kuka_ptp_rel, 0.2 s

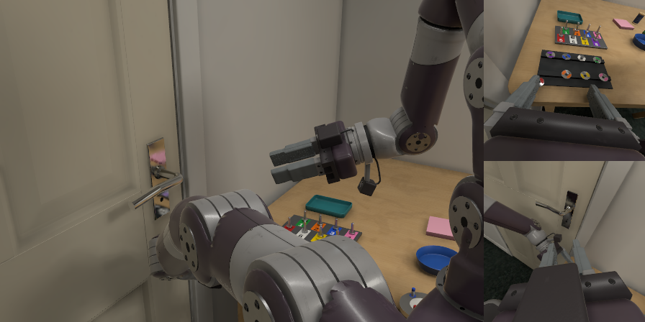R joints 52 9 19 136 -80 -68 -4, 403 -295 242, 88 36 -32, 46 -82 33, 34. L joints -34 78 8 46 78 53 59, 473 -301 18, -16 -83 -53, -98 19 0, 94. Torso joints 659. Camera 91 386 560, 46 -81 -38, -87 -49 -2

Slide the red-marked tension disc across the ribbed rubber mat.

L: PTP_REL {A1 0.05, A2 -0.24, A3 0.10, A4 0.21, A5 0.02, A6 0.02, A7 -0.09}
